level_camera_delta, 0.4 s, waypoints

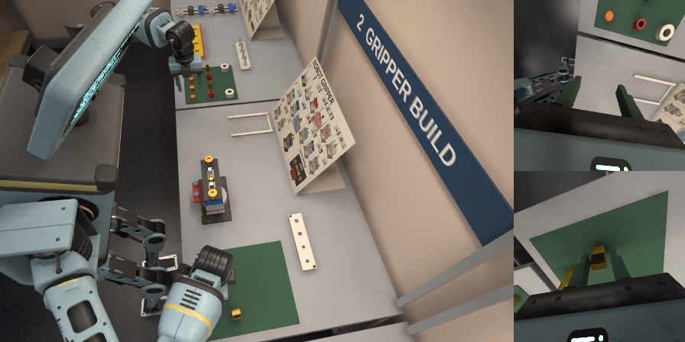R -76 934 245, 0 100 0, -10 0 99, 36. L -226 801 938, 1 100 0, 98 0 18, 64. Base. Camera 971, 2 82 57, 100 -3 0

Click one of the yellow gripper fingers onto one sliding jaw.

R500500500500500500464 L500500500 B500500500
